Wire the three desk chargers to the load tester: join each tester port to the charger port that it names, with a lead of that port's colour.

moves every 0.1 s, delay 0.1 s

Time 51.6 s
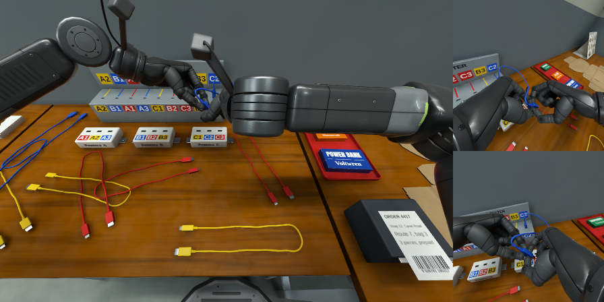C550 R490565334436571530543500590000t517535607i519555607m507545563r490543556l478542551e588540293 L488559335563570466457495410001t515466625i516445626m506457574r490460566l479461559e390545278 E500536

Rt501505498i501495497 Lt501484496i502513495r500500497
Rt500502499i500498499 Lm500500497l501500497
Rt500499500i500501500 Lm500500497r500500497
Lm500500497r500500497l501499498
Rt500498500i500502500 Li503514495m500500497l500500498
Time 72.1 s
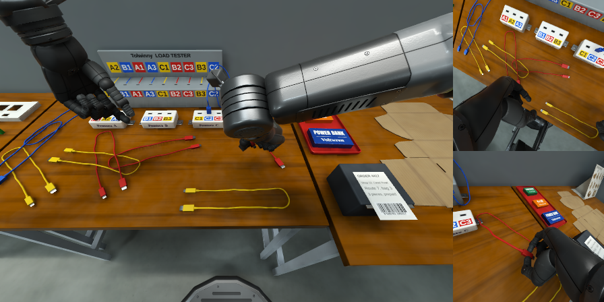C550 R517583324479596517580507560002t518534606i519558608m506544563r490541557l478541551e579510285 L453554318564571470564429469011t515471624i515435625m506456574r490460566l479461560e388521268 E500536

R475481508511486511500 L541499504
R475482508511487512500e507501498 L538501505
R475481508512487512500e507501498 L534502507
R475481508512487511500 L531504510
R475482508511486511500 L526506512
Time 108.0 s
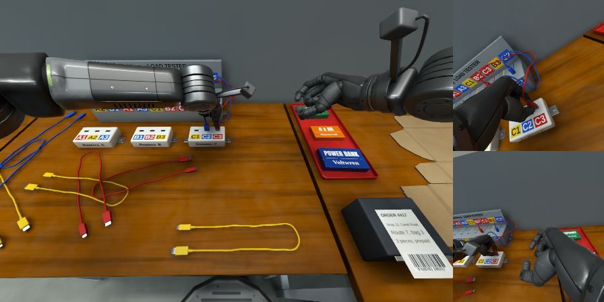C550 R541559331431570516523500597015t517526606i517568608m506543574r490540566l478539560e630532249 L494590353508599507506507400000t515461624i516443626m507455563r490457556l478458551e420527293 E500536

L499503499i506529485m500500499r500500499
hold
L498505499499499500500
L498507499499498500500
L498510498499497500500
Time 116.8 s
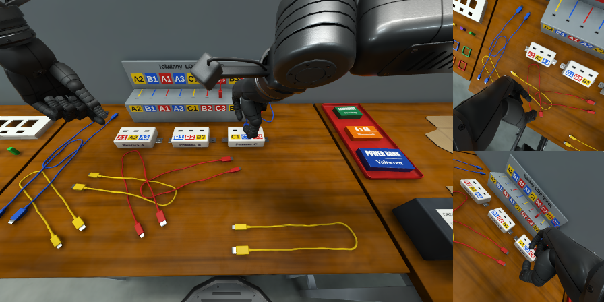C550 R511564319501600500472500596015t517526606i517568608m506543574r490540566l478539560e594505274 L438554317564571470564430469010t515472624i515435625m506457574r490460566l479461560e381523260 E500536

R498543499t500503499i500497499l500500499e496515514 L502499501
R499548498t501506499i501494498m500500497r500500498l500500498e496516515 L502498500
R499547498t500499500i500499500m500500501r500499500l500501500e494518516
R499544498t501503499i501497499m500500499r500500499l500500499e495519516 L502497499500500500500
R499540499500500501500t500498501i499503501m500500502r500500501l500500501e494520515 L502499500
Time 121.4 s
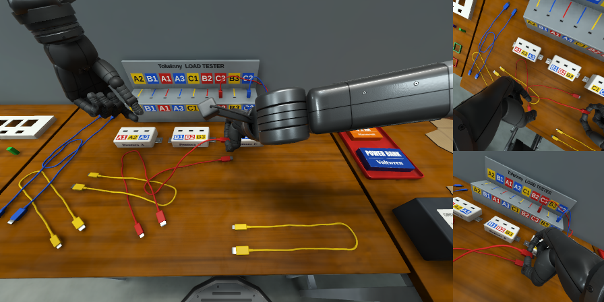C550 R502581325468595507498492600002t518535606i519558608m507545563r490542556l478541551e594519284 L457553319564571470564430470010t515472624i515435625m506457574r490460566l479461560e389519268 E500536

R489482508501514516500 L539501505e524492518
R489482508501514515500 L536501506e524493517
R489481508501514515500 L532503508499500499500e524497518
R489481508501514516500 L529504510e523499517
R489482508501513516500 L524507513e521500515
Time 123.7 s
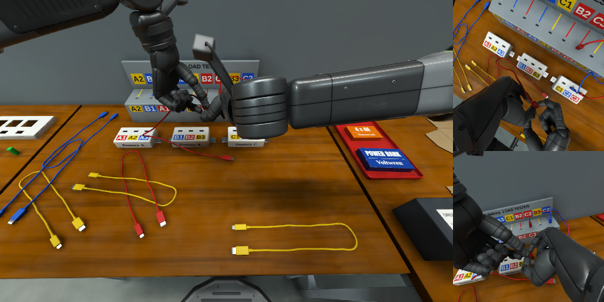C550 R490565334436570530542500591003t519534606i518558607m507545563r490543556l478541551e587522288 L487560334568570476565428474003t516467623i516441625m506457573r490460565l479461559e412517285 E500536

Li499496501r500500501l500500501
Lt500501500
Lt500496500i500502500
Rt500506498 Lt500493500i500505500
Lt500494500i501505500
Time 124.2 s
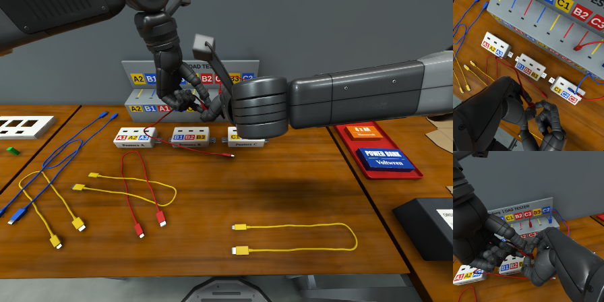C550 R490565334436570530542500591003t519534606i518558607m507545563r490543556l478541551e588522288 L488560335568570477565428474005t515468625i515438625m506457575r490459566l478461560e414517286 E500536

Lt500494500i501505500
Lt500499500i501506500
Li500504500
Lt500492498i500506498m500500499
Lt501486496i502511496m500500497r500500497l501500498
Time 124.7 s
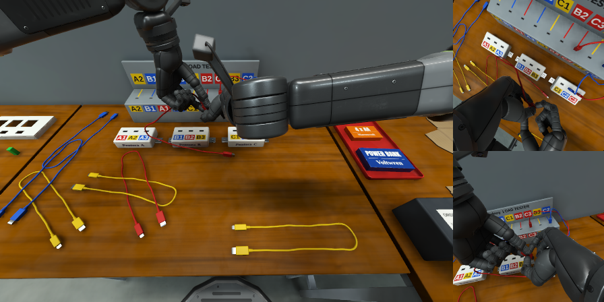C550 R490565334436570530542500591002t518534607i518558608m507545563r490543556l478541551e588522288 L488560335568570477565428474000t515465625i516443626m506457575r490459566l478461560e414517286 E500536

Rt500504498i501495498 Lt501483495i502514495
Rt500501499i500498499 Lm500500497r500500497l501500497
Rt500499500i500501500 Lm500500497r500500497
Rt500499500i500502500 Lm500500497l501500497
Rt500498500i500502500 Lt502484495m500500497r500500497
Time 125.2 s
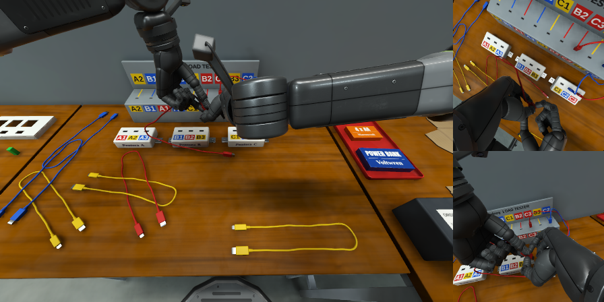C550 R490565334436570530542500591004t518533607i518559608m507545563r490543556l478541551e587522288 L488560335568570477565428474000t515462625i516443626m506457570r490460562l479461556e414517286 E500536

Rt500497500i500503499
Rt500494500i499506500m500499502r500499501l500499501 Lm500500497r500499497l500500498
Rt499493501i499507500m500499505r500499502l500499504
Rt499496500m500499506r500498506l500499503 Li503515495m500500497r500499497l500499498
Rm500500506r500499504l501499506
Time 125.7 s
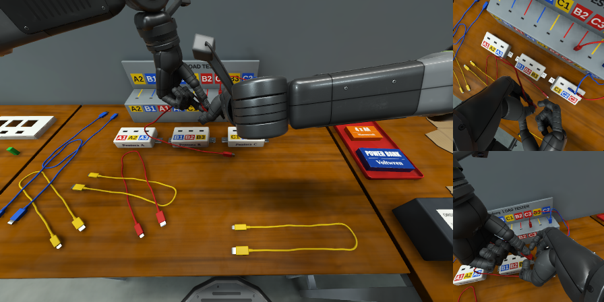C550 R490565334436570530542500591014t518526607i517566608m507544566r490542557l478540553e587522288 L488560335568570476565428474000t515462625i516443626m506456566r490459558l479461553e414517286 E500536

R501498499i500501500m500500506r500497504 Lm500499497r500499498l500499499
R506496497m500500505r500498503l501499504
R511493494r500499503l500500502
R517494491r500500502l500500501e515497491 Li501516494r499499499l500499499
R519497490r500500502l500500501e518498490
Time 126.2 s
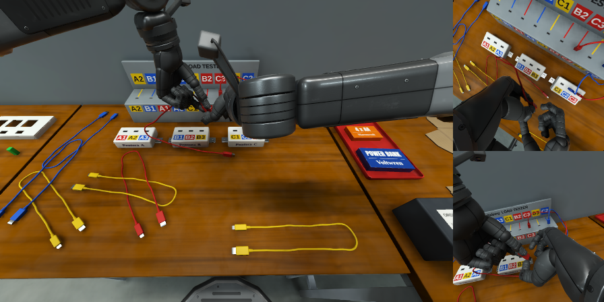C550 R493564333436570530542500591015t517526607i517568608m507544573r490539564l479539559e590522287 L488560335568570476565428474000t515461625i517443627m506455563r490458556l479459552e414517286 E500536

R518502491r500501502
R514503492
R509503495
hold
hold
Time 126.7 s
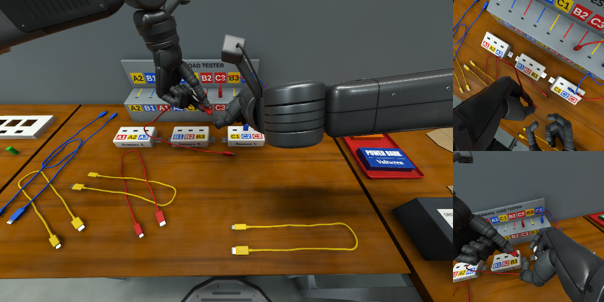C550 R499565330436570530542500591015t517526607i517568608m507544574r490540566l479539560e596522283 L488560335568570477565428474000t515461625i516443626m506455563r490457556l478458551e414517286 E500536

hold
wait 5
R503498499500499500500 L500498506503504501500
R507497499500498500500 L500497513507508503500
R510497500500497500500 L500496520511512506500
R512497500500496500500 L500496523512514507500e516495504
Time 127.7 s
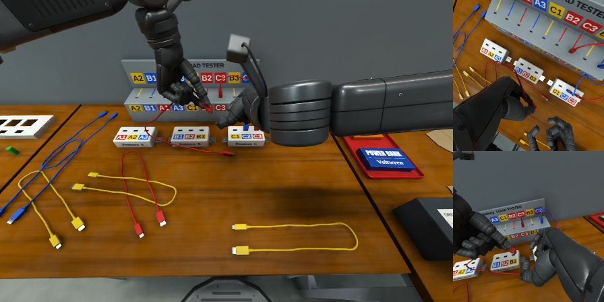C550 R501564330435570529541500591015t517526607i517568608m507544574r490540566l479539560e598522282 L488559338565572476564431466000t515461625i516443626m506455563r490457556l478458551e415517286 E500536

R513497500500495500500 L499496525513515508500
R515496501500495500500 L498496526514516507500
R517496501500494500500 L498495526514516508500
R518495501500494500500e520503484 L499496526514516507500
R520495501500493500500 L499496526514516508500
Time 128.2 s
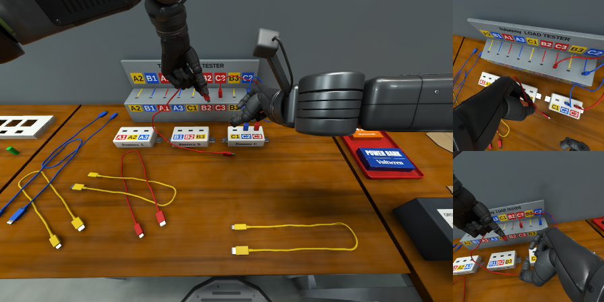C550 R507563330433570523533500594015t517526607i517568608m507544574r490540566l479539560e607525277 L486558351549585478559450437000t515461625i516443626m506455563r490457556l478458551e422516288 E500536

R521494501501493499500 L499496525514516507500
R521495501500493500500 L498496525513516508500
R521495502500493500500 L499496525513516507500
R521495502500492500500 L498496525514516507500
R520495501500493500500 L498496525514515507500
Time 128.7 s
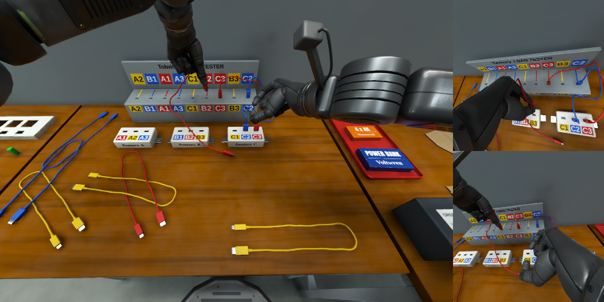C550 R517562331431571516522500598015t517526607i517568608m507544574r490540566l479539560e617528269 L485558364533593486543472414000t515461625i516443626m506455563r490457556l478458551e426517290 E500536

R518495500500493500500 L498496525514515507500e506503503
R517495500500494500500e511503486 L498497525514516507500e506502503
R515496501500494499500 L498499525514516507500
R513495501500495499500 L497502523513515507500
R511498500500496500500 L497518519511512506500
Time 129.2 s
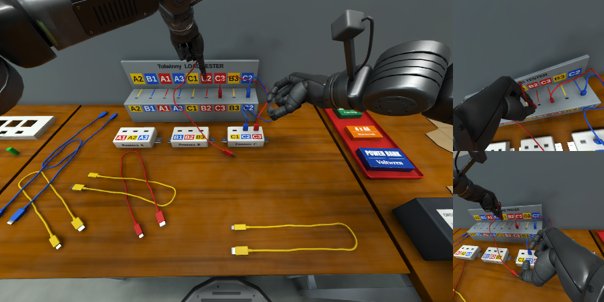C550 R526560332430571508511500599015t517526607i517568608m507544574r490540566l479539560e623530261 L484557377520598501521497402000t515461625i516443626m506455563r490457556l478458551e428518291 E500536

R509498500500497500500 L498532515509510504500
R507497500500497500500 L499536508
R505497500 L499528502
R503497499 L499515499501500500500
R502499499500499500500 L499507498
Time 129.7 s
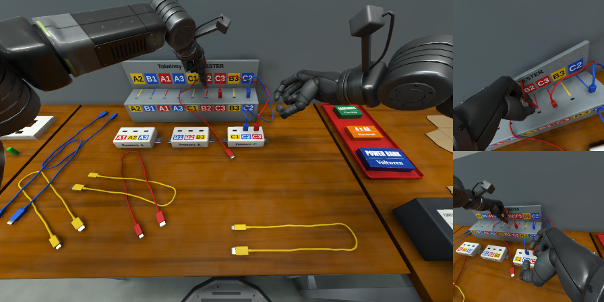C550 R530559332430571504506500600015t517526607i517568608m507544574r490540566l479539560e626532258 L484570382515598508509507401000t515461625i516443626m506455563r490457556l478458551e426525293 E500536

R500499499
hold
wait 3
L498498498
hold
hold
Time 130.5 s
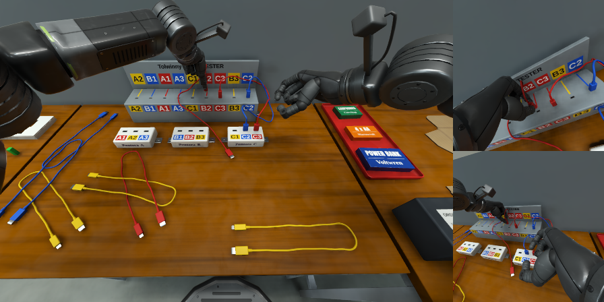C550 R530559332429571504505500600015t517526607i517568608m507544574r490540566l479539560e626532257 L484571382515598509509507401000t515461625i516443626m506455563r490457556l478458551e425526294 E500536

L499499499
L499499499
hold
L499500499
L499504499500498500500
L499508498500496499500e504500502
R498499499 L500510498499496499500
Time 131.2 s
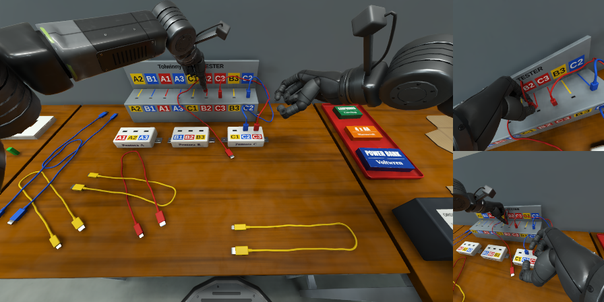C550 R530559332429571504505500600015t517526607i517568608m507544574r490540566l479539560e626532257 L483573382515598509511507401000t515461625i516443626m506455563r490457556l478458551e425526294 E500536

L500509499
L499507499500499500500
L498506499
L499505499
L499505499
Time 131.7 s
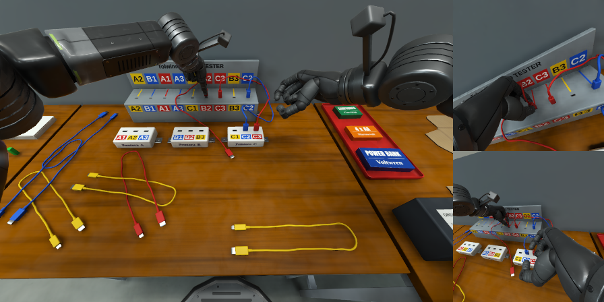C550 R530559332429571504505500600015t517526607i517568608m507544574r490540566l479539560e626532258 L483577382515598509514507401000t515461625i516443626m506455563r490457556l478458551e426527294 E500536

hold
hold
hold
hold
L499503499499499500500t502482493i503518493
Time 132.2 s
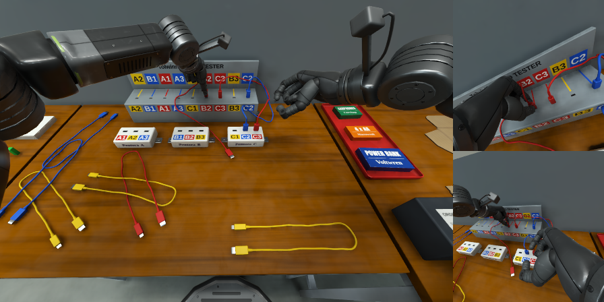C550 R530559332429571504505500600015t517526607i517568608m507544574r490540566l479539560e626532258 L483577383515598509514507401000t515461625i516443626m506455563r490457556l478458551e426527295 E500536

L499503499499498500500t503473489i505526488
Lt504471487i506529486
L499503499500499500500
R499498499 L499504498500499500500t504471487
hold
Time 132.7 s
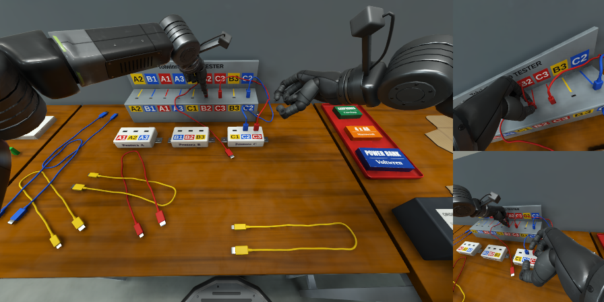C550 R530559332429571504505500600015t517526607i517568608m507544574r490540566l479539560e626532258 L484577383515598509516507402000t514461625i516444626m506455563r490457556l478458551e426527295 E500536

L498506499500499501500
L498507499499498501500
L499510499499497500500
L499513498499497500500
L499515498
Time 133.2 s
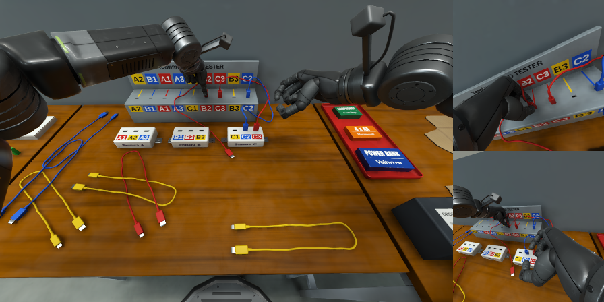C550 R530559332429571504505500600015t517526607i517568608m507544574r490540566l479539560e626532258 L483578383515598510519507402000t514461625i516443626m506455563r490457556l478458551e426527295 E500536

L499516498499499501500
L498516499
L499515499
hold
hold
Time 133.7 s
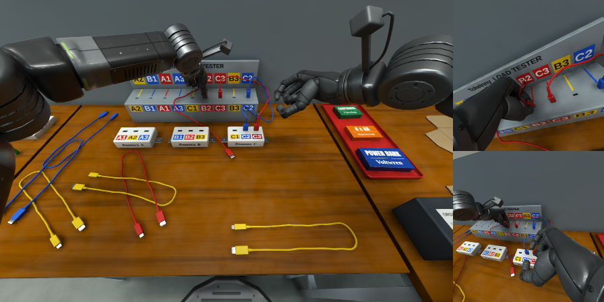C550 R530559332430571504505500600015t517526607i517568608m507544574r490540566l479539560e626532258 L483581383515598510520507402000t511460624i516443626m506455563r490457556l478458551e427529295 E500536

hold
L500502499t506475489i505526488
L499498499500500500500t506477491i504524490
L499494499t506479492i504522491
L499490499t505480492i503521491
L500484499500503500500t505480493i502520492
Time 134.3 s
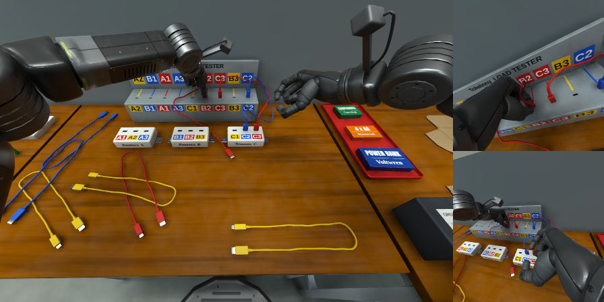C550 R530559332429571504505500600015t517526607i517568608m507544574r490540566l479539560e626532258 L483580382515598510521507402000t512460625i517443626m506455563r490457556l478458551e426528295 E500536

L500480499500506500500t505481493e499494497
L499481499500508500500i502519492e499494498
L499483499500507500500
L499489499500505500500
L500494499t506482494i498517493
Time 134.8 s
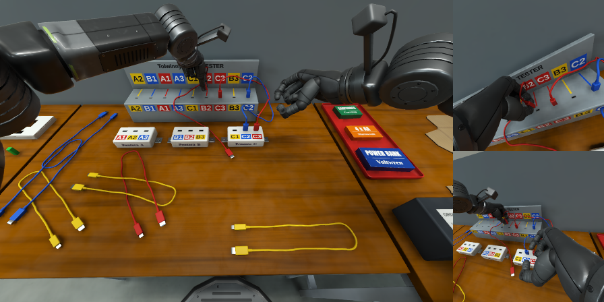C550 R530559332429571504505500600015t517526607i517568608m507544574r490540566l479539560e626532258 L483572382515598509512507401000t510460624i521445626m506455563r490457556l478458551e426525294 E500536

Lt507483494
Li499517493
hold
hold
hold
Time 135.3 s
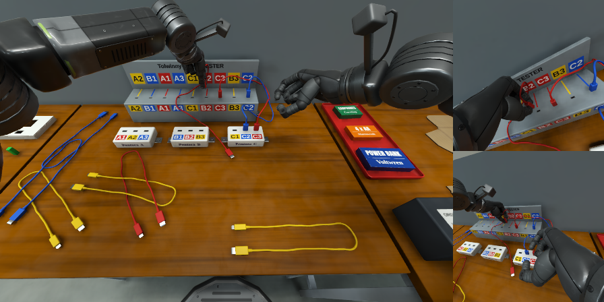C550 R530559332429571504505500600015t517526607i517568608m507544574r490540566l479539560e626532257 L483571382515598508510507401000t508460624i517444626m506455563r490457556l478458551e426525293 E500536

L499500499
hold
L499500499
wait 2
R496500499501502500500 L499488499
R493500498501503500500 L499476498499499499500
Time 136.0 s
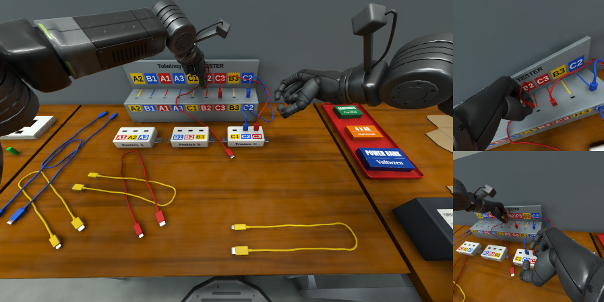C550 R530559332429571504505500600015t517526607i517568608m507544574r490540566l479539560e626532257 L484572382515598508510507401000t509460624i517444626m506455563r490457556l478458551e426525293 E500536

R491500497501504500500 L500467494497496499500
R490500497501504499500 L500468488495492498500
R488501498501505499500 L501478483492488498500
R486501497501505499500e491492510 L502490480490485497500
R485502497501506500500e489491511 L502498478489483496500
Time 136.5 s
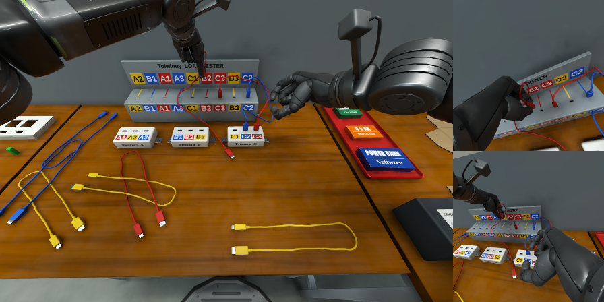C550 R526559332430571509512498599015t517526607i517568608m507544574r490540566l479539560e624531260 L484560379517598504519501402000t509460624i517444626m506455563r490457556l478458551e428520292 E500536

R484501497501507500500 L502500478489483496500
R483501497501507500500 L502500477489483496500e509493499
R482501497502507500500 L502501477489483496500e508494499
R482502497502507500500 L501501477489483497500e508494499
R482502497502508500500 L501500478489483497500
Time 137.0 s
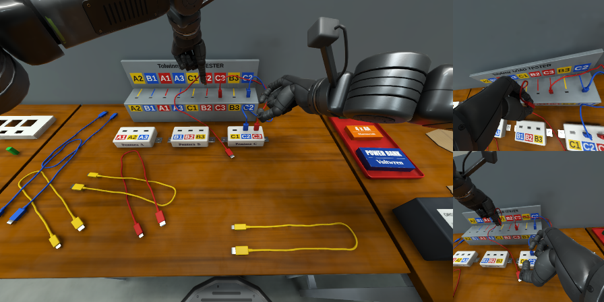C550 R519561331432571518522497597015t517526607i517568608m507544574r490540566l479539560e619527266 L485560368524597492545481413000t509460624i517444626m506455563r490457556l478458551e431516291 E500536

R482503497501508499500 L502501477488483497500
R482502497501508499500 L502501478488483496500
R482501497502508499500 L502501478489483496500
R482502497502507500500 L501500478489483496500
R482502496502507500500 L502500476489483496500
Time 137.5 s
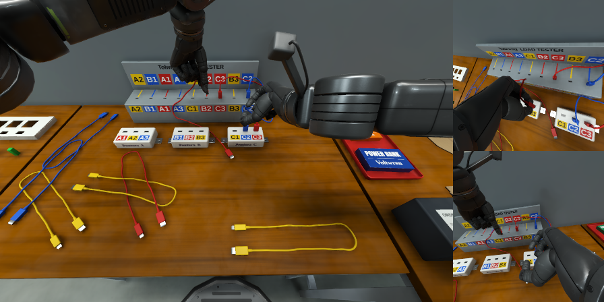C550 R511563331436571528535494594015t517526607i517568608m507544574r490540566l479539560e610525274 L487561358533593482566464434000t509460624i517444626m506455563r490457556l478458551e433516291 E500536

R482502497501507500500 L501500477489483496500
R483502497501507499500e473491515 L502501477489483496500
R484502498501507499500 L501501477488483496500e499500500
R486501497501506499500 L502501476488483496500
R488500497501506500500 L502500477489483497500
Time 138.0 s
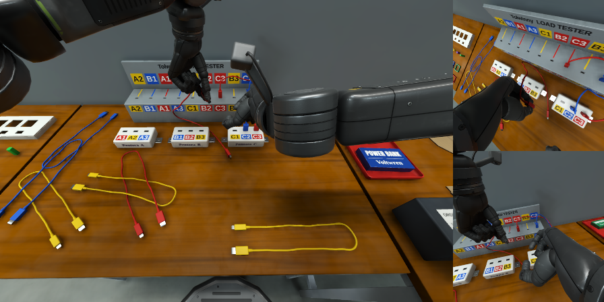C550 R504564330440571537545492589015t517526607i517568608m507544574r490540566l479539560e598521282 L489561347545586477578450463000t509460624i517444626m506455563r490457556l478458551e432516291 E500536

R490500497501505500500 L502502477489484497500
R491501498501504500500 L502502479490485497500
R492501499501503500500 L501501481491486497500
R493500499501502500500 L502500484493489497500
R496499498 L501499490495493498500
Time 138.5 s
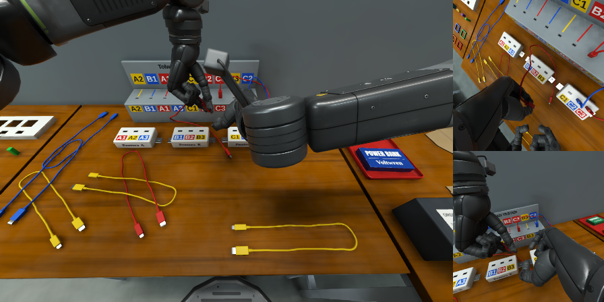C550 R499565330443570543552491585015t517526607i517568608m507544574r490540566l479539560e590520286 L490562337555580476581442493000t509460624i517444626m506455563r490457556l478458551e429516291 E500536

R498499499500501500500 L500499494
hold
hold
L500499500500500500500
hold
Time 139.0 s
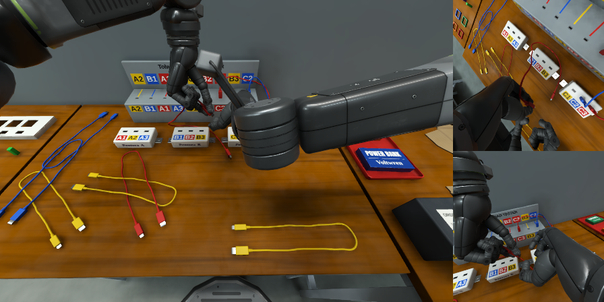C550 R498565330444570544553490584015t517526607i517568608m507544574r490540566l479539560e588520287 L490562334558578476580440501000t509460624i517444626m506455563r490457556l478458551e427517290 E500536

L500499499
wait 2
R501499498
hold
R501499499
hold
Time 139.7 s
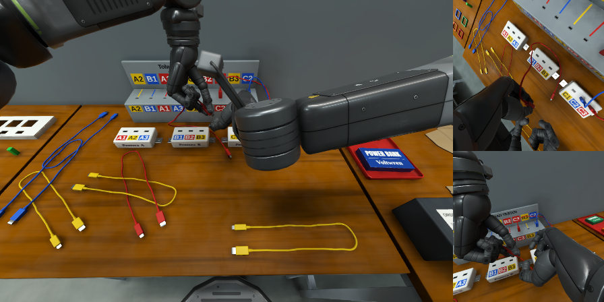C550 R498565330444570544553490584015t517526607i517568608m507544574r490540566l479539560e588520287 L490562335558578476580440501000t509460624i517444626m506455563r490457556l478458551e427517290 E500536

hold
R492496503502499497500 Lt508484494i502517493
R485494507503498495500 Lt508484495i502517494
R482496509 Lt507485495i501516494
R485500508501499497500e484498505
R488504507501499499500e487499504
